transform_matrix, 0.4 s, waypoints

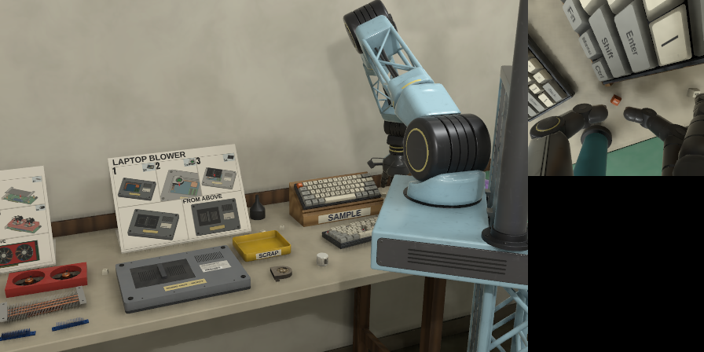R 224 -706 42, 0 -3 -100, 23 -97 3, 23, tips 0 -24 158, 30 125 157, 0 22 160, -30 124 157. Base. Camera 43 1181 744, 32 -90 -31, -94 -33 -2
matrix: 0.973 0.232 0.000 0.224 0.232 -0.972 -0.028 -0.706 -0.007 0.027 -1.000 0.042; gripper: 0.023; thumb: 0.000 -0.024 0.158; index: 0.030 0.125 0.157; middle: 0.000 0.022 0.160; ring: -0.030 0.124 0.157
base: 0.000 0.000 0.000

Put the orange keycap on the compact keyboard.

matrix: 0.972 0.237 0.003 0.225 0.236 -0.971 -0.037 -0.708 -0.006 0.037 -0.999 0.006; gripper: 0.022; thumb: 0.000 -0.025 0.158
